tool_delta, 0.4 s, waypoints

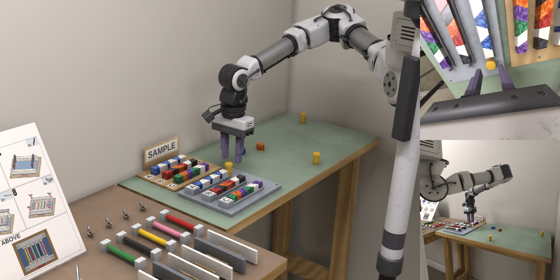R 68 634 1510, 0 100 0, -77 0 64, 35. Base. Camera 701, 0 36 93, 100 -1 0

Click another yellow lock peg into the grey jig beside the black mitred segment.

R377437484500499494500 B500500500
